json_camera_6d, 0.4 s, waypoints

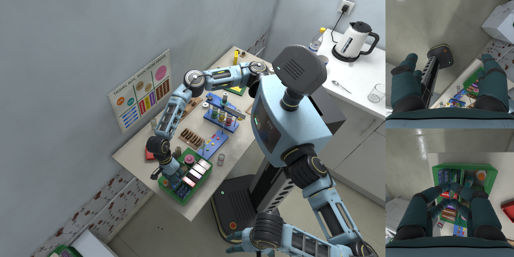R -74 218 1122, 26 70 67, -75 -30 60, 0, tips 19 -8 131, 19 8 131, -19 8 131, -19 -8 131. L 179 369 808, -1 56 83, -99 -10 5, 112, tips 19 66 131, 19 -66 131, -19 -66 131, -19 66 131. Base. Camera 1190, 1 -57 -82
{"right": {"position": [-0.074, 0.218, 1.122], "rotation": [-0.616, 0.652, -0.443, -0.745, -0.298, 0.596], "gripper": 0.000, "thumb": [0.019, -0.008, 0.131], "index": [0.019, 0.008, 0.131], "middle": [-0.019, 0.008, 0.131], "ring": [-0.019, -0.008, 0.131]}, "left": {"position": [0.179, 0.369, 0.808], "rotation": [-0.113, 0.820, -0.561, -0.994, -0.101, 0.052], "gripper": 0.112, "thumb": [0.019, 0.066, 0.131], "index": [0.019, -0.066, 0.131], "middle": [-0.019, -0.066, 0.131], "ring": [-0.019, 0.066, 0.131]}, "base": [0.000, 0.000, 0.000]}

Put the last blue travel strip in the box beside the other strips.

{"right": {"position": [-0.077, 0.246, 1.155], "rotation": [-0.614, 0.684, -0.394, -0.731, -0.303, 0.611], "gripper": 0.000, "thumb": [0.019, -0.003, 0.129], "index": [0.019, 0.001, 0.128], "middle": [-0.019, 0.000, 0.127], "ring": [-0.019, 0.000, 0.127]}, "left": {"position": [0.179, 0.370, 0.808], "rotation": [-0.113, 0.820, -0.560, -0.994, -0.100, 0.053], "gripper": 0.112, "thumb": [0.019, 0.066, 0.131], "index": [0.019, -0.066, 0.131], "middle": [-0.019, -0.066, 0.131], "ring": [-0.019, 0.066, 0.131]}, "base": [0.000, 0.000, 0.000]}
